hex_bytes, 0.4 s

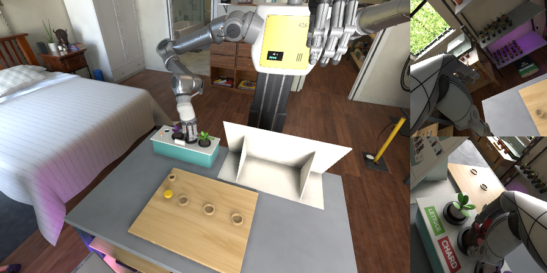R -61 559 761, 0 100 0, 23 0 -97, 33, tips 14 24 134, 26 73 136, 7 74 135, -11 47 60. L 217 108 443, 0 100 0, 21 0 98, 104, tips 9 10 133, 25 -112 135, 6 -113 135, -11 -113 131. Base. Camera 681, 0 60 80, 100 0 0

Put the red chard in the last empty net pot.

802800845800800800AA080D73282681288881A80686E818800800800800800800800800800000800800800800800800800800800800800800800800800
